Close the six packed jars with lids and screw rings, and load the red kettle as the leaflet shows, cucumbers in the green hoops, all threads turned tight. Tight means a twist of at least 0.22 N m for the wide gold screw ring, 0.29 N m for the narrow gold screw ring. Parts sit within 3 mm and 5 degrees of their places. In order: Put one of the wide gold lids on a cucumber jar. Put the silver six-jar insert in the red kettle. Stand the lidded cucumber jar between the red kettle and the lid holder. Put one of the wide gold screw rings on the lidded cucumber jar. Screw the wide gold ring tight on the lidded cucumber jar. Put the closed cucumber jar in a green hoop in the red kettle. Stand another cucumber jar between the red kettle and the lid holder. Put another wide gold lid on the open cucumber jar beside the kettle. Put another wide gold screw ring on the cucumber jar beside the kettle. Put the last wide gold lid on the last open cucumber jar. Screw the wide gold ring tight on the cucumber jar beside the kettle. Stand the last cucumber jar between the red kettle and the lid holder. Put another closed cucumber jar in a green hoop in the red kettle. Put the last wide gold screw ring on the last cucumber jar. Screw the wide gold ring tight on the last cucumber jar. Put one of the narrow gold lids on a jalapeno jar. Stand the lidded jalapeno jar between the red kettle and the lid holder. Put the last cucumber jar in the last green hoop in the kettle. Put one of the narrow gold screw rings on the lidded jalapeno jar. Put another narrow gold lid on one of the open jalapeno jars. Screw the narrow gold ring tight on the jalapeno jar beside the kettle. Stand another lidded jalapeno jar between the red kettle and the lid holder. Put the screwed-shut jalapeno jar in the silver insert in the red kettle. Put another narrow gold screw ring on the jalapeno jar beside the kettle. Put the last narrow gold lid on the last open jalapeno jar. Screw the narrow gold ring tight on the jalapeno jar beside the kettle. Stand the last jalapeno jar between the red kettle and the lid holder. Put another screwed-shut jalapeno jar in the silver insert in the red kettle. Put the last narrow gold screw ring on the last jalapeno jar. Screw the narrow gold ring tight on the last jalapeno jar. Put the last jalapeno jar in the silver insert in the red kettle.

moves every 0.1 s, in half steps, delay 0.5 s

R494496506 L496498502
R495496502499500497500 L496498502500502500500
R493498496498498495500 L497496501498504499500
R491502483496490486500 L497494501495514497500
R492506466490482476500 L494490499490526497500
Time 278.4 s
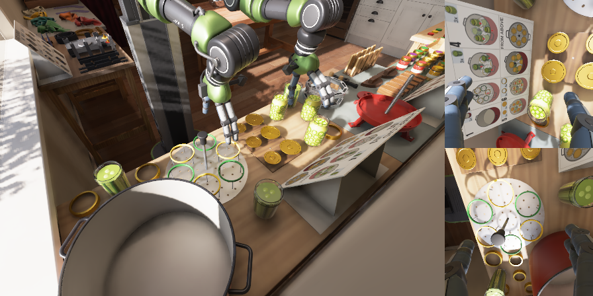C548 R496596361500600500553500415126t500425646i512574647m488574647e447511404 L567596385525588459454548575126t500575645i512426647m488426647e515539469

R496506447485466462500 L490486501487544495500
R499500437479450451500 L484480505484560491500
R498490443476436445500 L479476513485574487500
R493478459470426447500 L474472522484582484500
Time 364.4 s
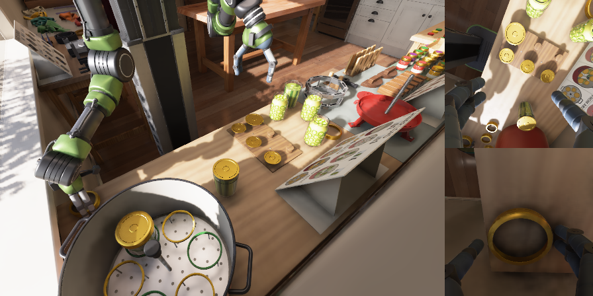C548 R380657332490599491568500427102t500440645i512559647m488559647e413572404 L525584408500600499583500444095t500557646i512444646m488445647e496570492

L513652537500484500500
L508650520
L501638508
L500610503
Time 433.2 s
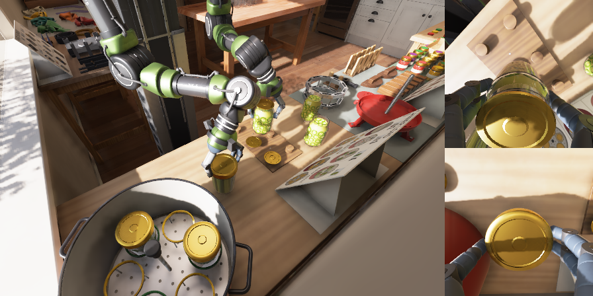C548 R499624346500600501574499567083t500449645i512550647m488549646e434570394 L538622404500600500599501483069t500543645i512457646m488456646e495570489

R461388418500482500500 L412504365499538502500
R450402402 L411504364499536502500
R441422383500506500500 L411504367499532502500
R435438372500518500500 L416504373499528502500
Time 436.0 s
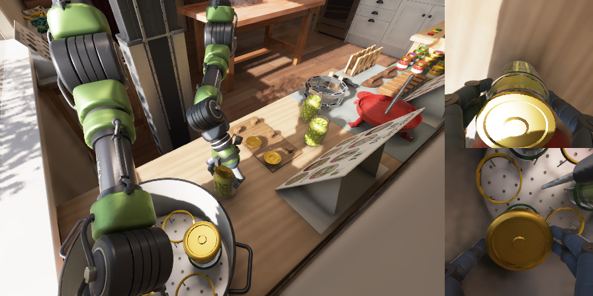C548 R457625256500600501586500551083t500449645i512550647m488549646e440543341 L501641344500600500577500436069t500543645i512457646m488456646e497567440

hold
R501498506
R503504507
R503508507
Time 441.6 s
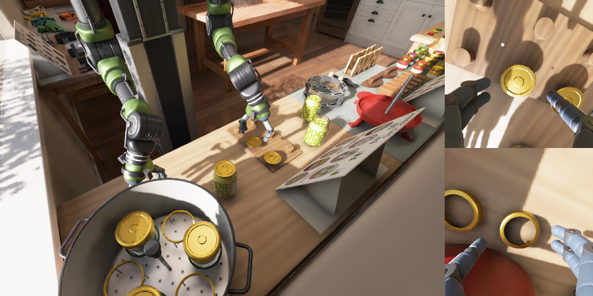C548 R438647336500600500549500587093t500444646i512554647m488554646e401570422 L531642398500600500582500442081t500550645i512452647m488451647e496570490

R499506502
Rt500497500
hold
hold
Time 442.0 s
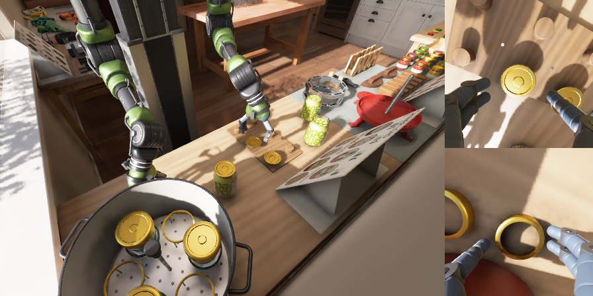C548 R438656336500600500549500587076t500453646i512546646m488546646e403570420 L531642398500600500582500442081t500550645i512452647m488451647e496570490

Rt500505500i500496500m500495500 L500516503t500499500
Rt500512500i500488500m500487500 L502532504502500501500t500497500i500502500m500502500
Rt500512500i500488500 L502544504t500499500i500501500m500501500
Rt500512500i500488500m500488500 L502544501m500501500
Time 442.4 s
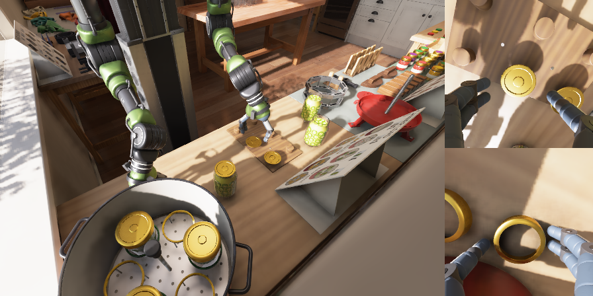C548 R438657336500600500549500587082t500450645i512549647m488549646e403570419 L531642398500600500582500442081t500550645i512452647m488451647e496570490

Rt500507499i500496500m500495500 L499536502m500501500
R500496500t500519497i500488499m500487499 L499526502
R499482502t500530492i500479496m500478496 L499514502
R502464504500498500500t500531492i500477496m500476496
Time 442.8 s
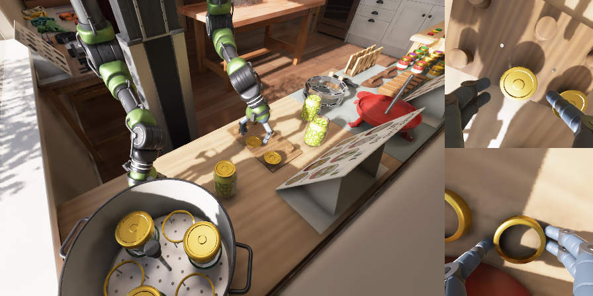C548 R438657336500600500549500587069t500456646i512543647m488543646e403570419 L531645398500600501582501442079t500548645i512452647m488452647e496570489

R509440514500490500500t500532492i500474495m500473495
R522422528500480500500t500531492i500473495
R542416548500460500500
R560418563500444500500
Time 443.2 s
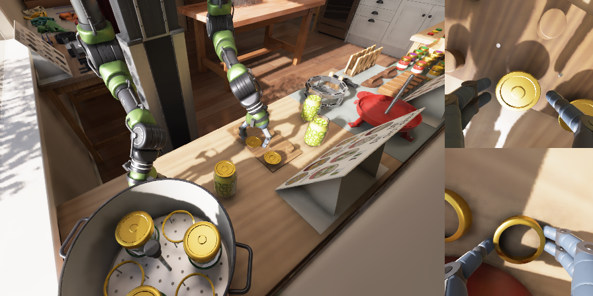C548 R438657336500600500549500587065t500459645i512541647m488541647e403570419 L531652398499600501582501442079t500548645i512452647m488453647e496571487

R576428569501428498500
R584440565501422498500
R588448556503420500500
R592454544501422498500
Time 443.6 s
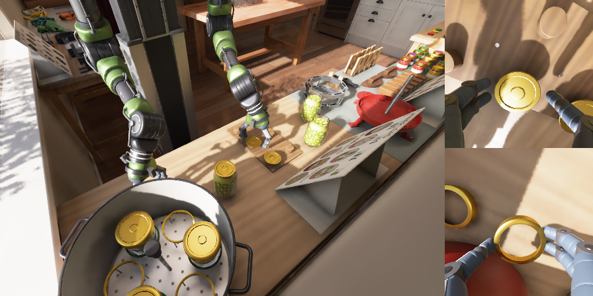C548 R440646339500600500542500591064t500460645i512541647m488541646e400569422 L531652398499600501582501442079t500548645i512452647m488453647e496571487

R593454532501424498500
R598452521501428498500
R603450508501432498500
R608448494501438498500
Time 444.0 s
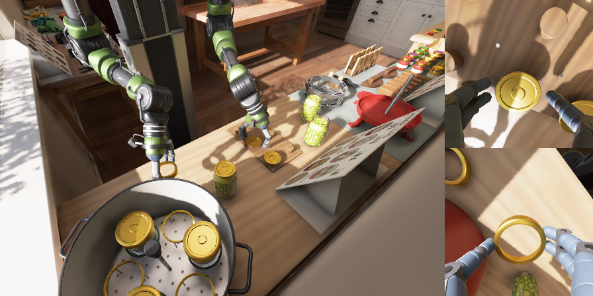C548 R453634350500600499502501600064t500460645i512541647m488541646e390567424 L531652398499600501582501442079t500548645i512452647m488453647e496571487

R612448478501444498500
R616450465501452498500
R610462454501464498500
R597482451500476500500
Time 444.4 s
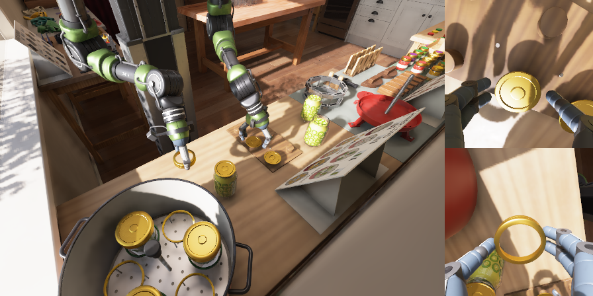C548 R469626355499600500459500591064t500460645i512541647m488541646e389568419 L531652398499600501582501442079t500548645i512452647m488453647e496571487

R567510462500486500500 L499500502
R538530478
R513528492
R501514498500500497500
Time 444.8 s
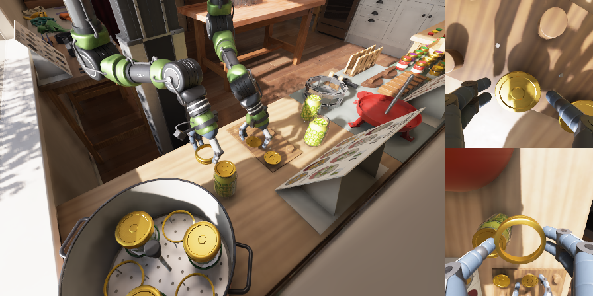C548 R489618351500600500431500573064t500460645i512541647m488541646e402571410 L531652398499600501582501442079t500548645i512452647m488453647e496571487

hold
hold
R499500502
R499502502 Lt500495500i500504500m500504500
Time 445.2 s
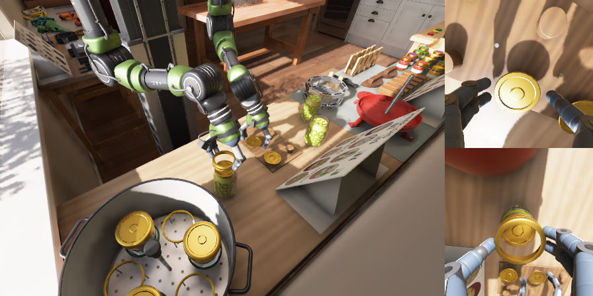C548 R500619345499600500426499567064t500460645i512541647m488541646e415572402 L531652398499600501582501442079t500548645i512452647m488453647e496571487

R500512500 Lt500494500i500511500m500511500
R498522499 Lm500510500
R498528499 Lt500495500i500505500m500505500
R497526500 L499500502t500495500i500503500m500503500
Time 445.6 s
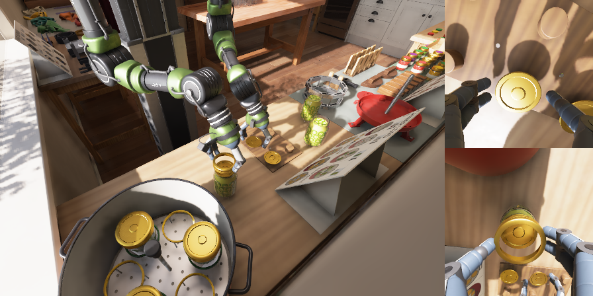C548 R500621345500600500426500567064t500460645i512541647m488541646e415572402 L531652398499600501582501442079t500548645i512452647m488453647e496571487

R499522502 Lt500498500
R499516502 Lm500503500
R499510502
hold
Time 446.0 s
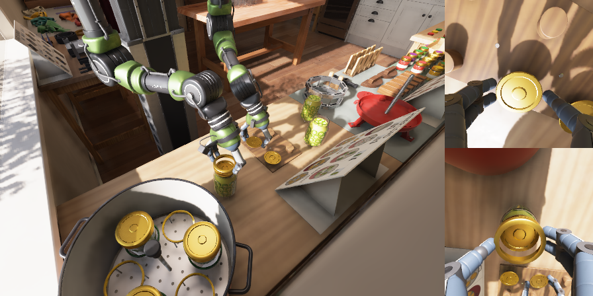C548 R501623344500600500426500567064t500460645i512541647m488541646e415572402 L531652398499600501582501442064t500543645i512461647m488462647e496571487

Lt500498500m500502500
hold
hold
R498502503498508499500 L499484502
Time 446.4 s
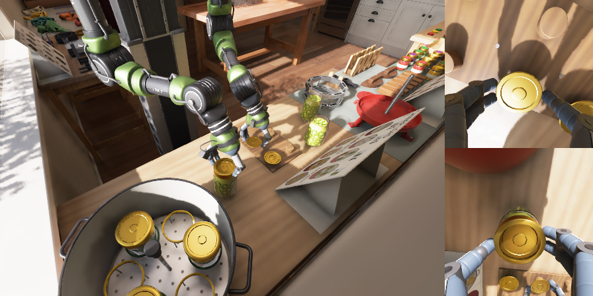C548 R501627344500600500426500567064t500460645i512541647m488541647e415572402 L531652398499600501582501442063t500542645i512462647m488462647e496571487

R496506502498520499500 L500466503
R495508504500556500500 L511440508500496500500
R494510505500590500500 L527424514500490500500
R495510504500616500500 L550420526500478500500
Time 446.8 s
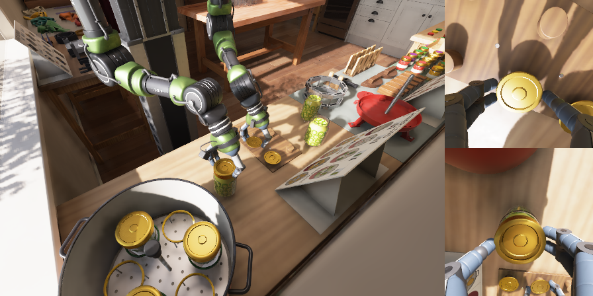C548 R501627344500600500426500567064t500460645i512541647m488541646e415572402 L531652398499600501582501442063t500542645i512462647m488462647e496571487

R495510504497626500500 L576424538500468500500
R496510502497628500500 L603436552500456500500
R498510503499628502500 L622446563501450498500
R499510502499628502500 L635454570501446498500
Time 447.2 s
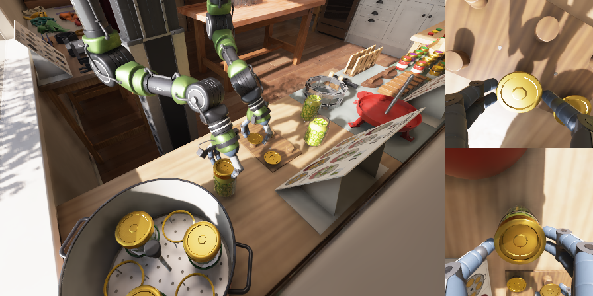C548 R500627344500600501439499580064t500460645i512541647m488541646e415572402 L532646399499600501582501443063t500542645i512462647m488462647e495570489

R499510502499626502500 L641456572501444498500
R499506502499608502500 L643456571501446498500
R500502500499584502500 L643456571502448497500
R498502499500552503500 L642454573502452497500
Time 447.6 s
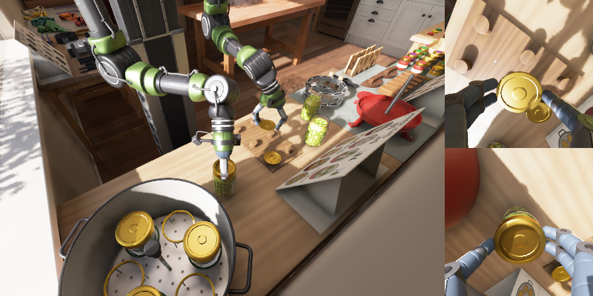C548 R500628345501600501508499600064t500460645i512541646m488541646e422572399 L546633405499600500592501461063t500542645i512462647m488462647e492570489

L641454572502456497500
R497502500 L635456570501460498500
L624460565501466498500
L600466553501476498500
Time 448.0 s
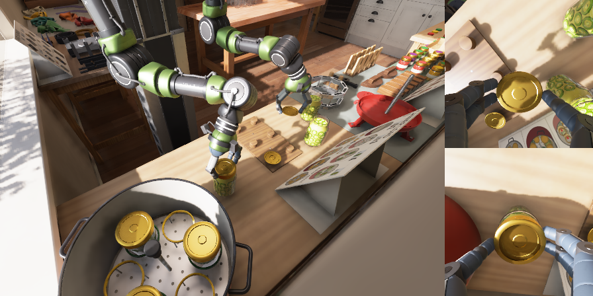C548 R500628345501600500570499572064t500460645i512541647m488541646e432570394 L570626418499600499600501492063t500542645i512462647m488462647e491571481

L572474537502484497500
L541486522501490498500
hold
L503496502
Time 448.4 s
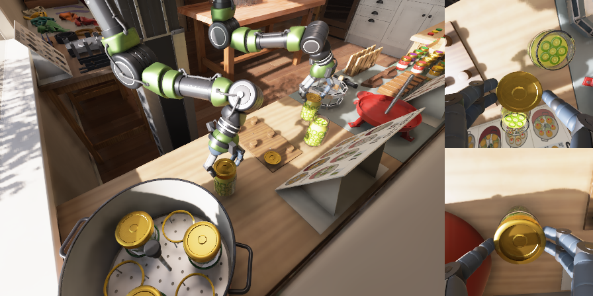C548 R500628345500600501580499559064t500460645i512541647m488541646e436569393 L594618430499600499598501518063t500542645i512462647m488462647e501572471

L498498499501500498500
hold
L497498500
Rt500524496i500480497m500479497 L496500502
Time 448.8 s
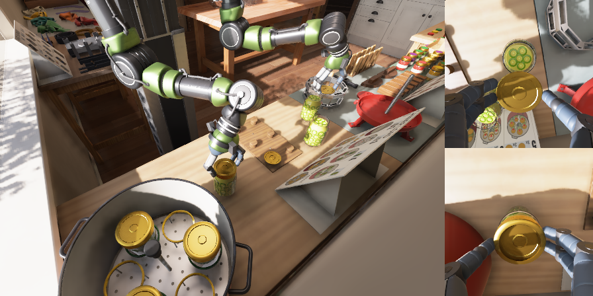C548 R500628345500600501580499559064t500460645i512541647m488541646e436569392 L606615436499600499596501528063t500542645i512462647m488462647e511571467

R498500499t500508499i500493499m500493499 L493510510
R498498499t500499500i500501500m500501500 L488524523
R500498500499492502500t500498500i500502500m500502500 L480536542
R500498500499476502500t500497500i500503500m500503500 L475544556
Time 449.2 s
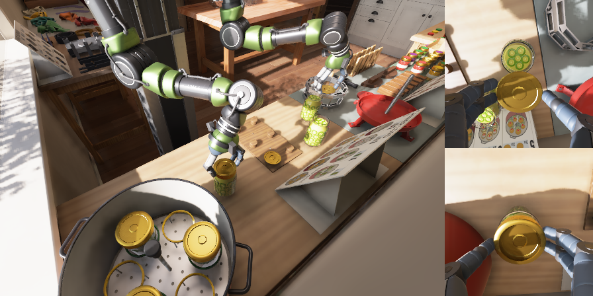C548 R500628345500600501580499559064t500460645i512541647m488541646e436569392 L606614436500600500596500528063t500542645i512462647m488462647e512571466

R500498500498444499500t500497500i500504500m500504500 L476546547
R497498500498412499500t500495500i500504500m500505500 L483542530
R497500500500390500500t500495500i500502500m500502500 L492534511
R497500500500382500500t500497500i500501500 L496526505
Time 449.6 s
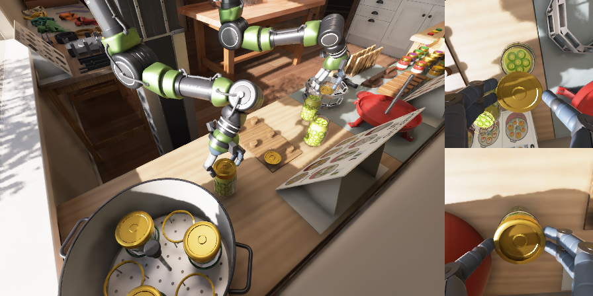C548 R500628345500600501580499559068t500458645i512542646m488543646e436569392 L605617438500600500596500528063t500542645i512462647m488462647e510571467

R498500499498382499500t500500501
R498498499500382497500
R497498500500382497500 L497500500
R499498502500384497500
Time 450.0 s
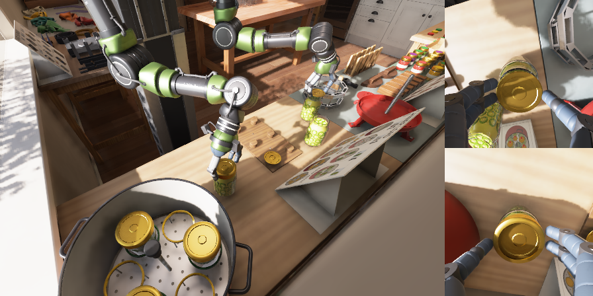C548 R500627345500600500554500584076t500453645i512546647m488547646e432570395 L602625445500600500596500528063t500542645i512462647m488462647e504572470

R497498500498392496500
R498498499498406496500
R498498499498438499500
R501498498498470499500
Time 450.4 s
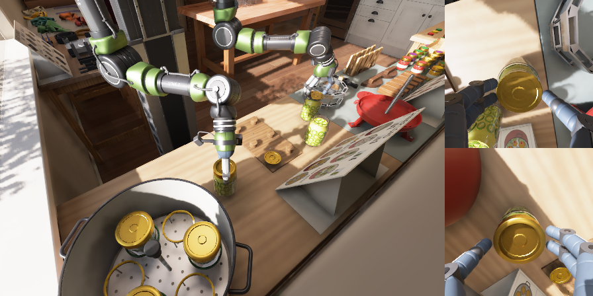C548 R501628345499600501486499599077t500452646i512546647m488547646e422572399 L602628445500600500596500528063t500542645i512462647m488462647e504572470

hold
hold
hold
hold
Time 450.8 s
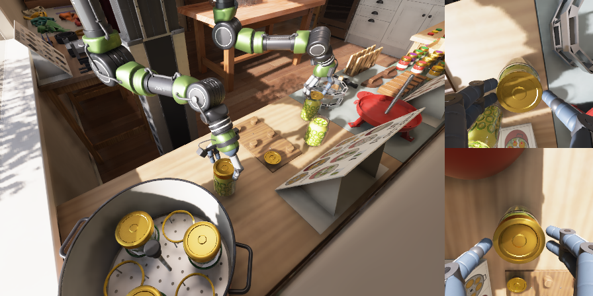C548 R500628345500600500431500572077t500452646i512546647m488547646e415572402 L602628445500600500596500528063t500542645i512462647m488462647e504572470

hold
R496500502
R494500501 L497498500
hold
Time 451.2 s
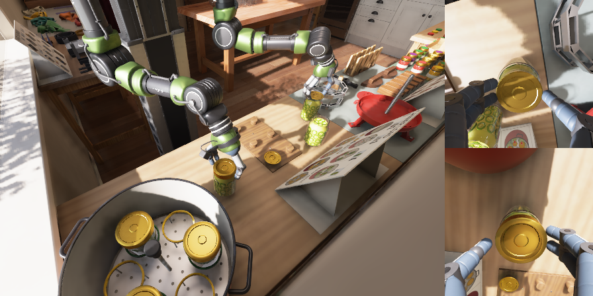C548 R501627345500600500426500567077t500452646i512546647m488547646e414572403 L602628445500600500596500528063t500542645i512462647m488462647e504572470

R496500502
hold
hold
hold
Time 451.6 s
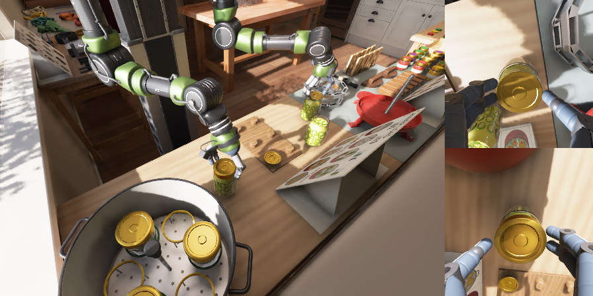C548 R501628345500600500426500567077t500452646i512546647m488547646e414572403 L602628445500600500596500528063t500542645i512462647m488462647e504572470

R497498500t500508500i500491500m500491500 L497500500t500499500i500501500m500501500
R497496500t500511500i500488500m500487500 L497502500t500501500i500501500m500501500
Rt500511499i500488500m500488500 L499512502t500502500i500498500m500498500
R499498502t500504499i500497500m500497500 L499526502t500503500i500497500m500497500
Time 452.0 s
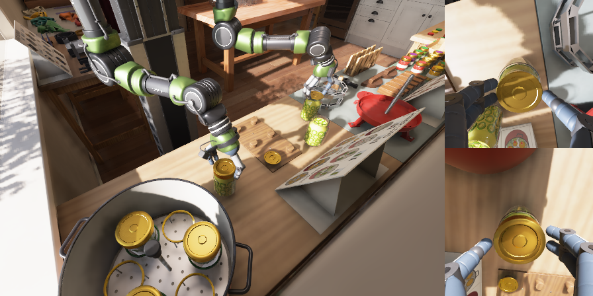C548 R500628345500600500426500567077t500452646i512546647m488547646e414572403 L602627445500600500596500528063t500542645i512462647m488462647e504572470

R499502502500506500500t500517497i500489499m500488499 L500544503t500504500i500495500m500495500
R497508500500520500500t500529493i500480496m500479496 L500558503t500510500i500488500m500488500
R496510502500556500500t500531493i500477496m500476496 L499558502t500512500i500485500m500485500
R493512503500590500500t500533492i500474495m500473495 L499548502t500509500
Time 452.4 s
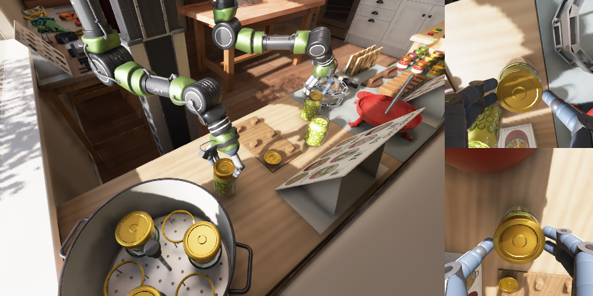C548 R500628345500600500426500567068t500457646i512542647m488542646e414572403 L602628445500600500596500528063t500542645i512462647m488462647e504572470

R493510503500616500500t500532492 L499528502
R493510503500626500500
R496510502500628500500
R496510502499628502500 L498498499
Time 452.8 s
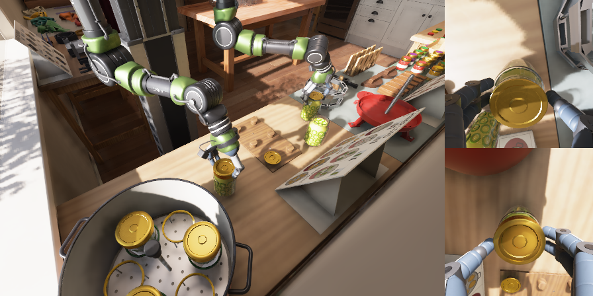C548 R500628345500600500430500572065t500459645i512540646m488541646e414572403 L602636446500600500596500528079t500550645i512454647m488454647e504572470

R496510502499628502500
R496508502499626502500
R496506502500608503500
R497502500500584503500
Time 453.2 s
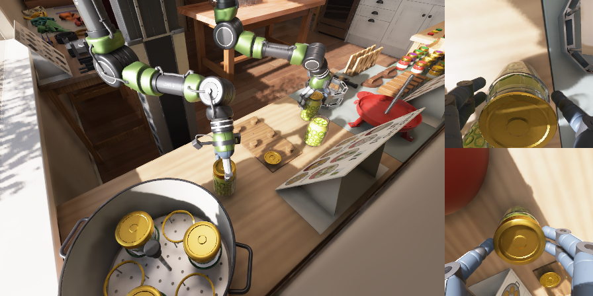C548 R500628345500600501480499598064t500459645i512540646m488541646e419572401 L602641446500600500596500528094t500556645i512445647m488445647e505572470

R497500500500550503500
hold
hold
hold
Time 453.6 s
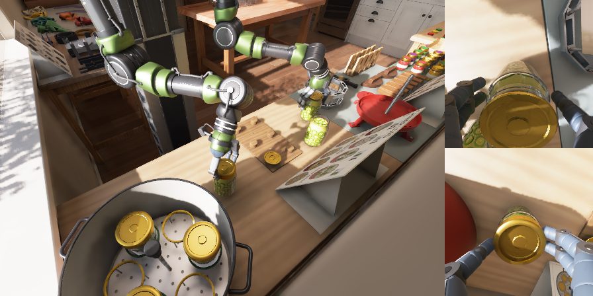C548 R500628345501600500560499580064t500459645i512540646m488541646e430570396 L602641446500600500596500528094t500556645i512445647m488445647e505572470

R496502499499502502500
hold
hold
R497500500t500524495i500480497m500479497 Lt500496500i500504500m500503500
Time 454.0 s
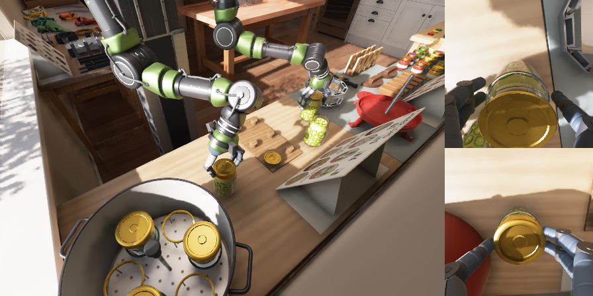C548 R500628345500600500580500560064t500459645i512540646m488541646e435569393 L602641446500600500596500528094t500556645i512445647m488445647e505572470

R497498500500498500500t500508499i500493499m500493499 Lt500488500i500511500m500511500
R497498500500490500500t500499500i500501500m500501500 Lt500488500i500511500m500511500
R497498500500476500500t500498500i500502500m500502500 Lt500488500i500512500m500511500
R497498500500444500500t500497500i500503500m500503500 Lt500489500i500512500m500511500
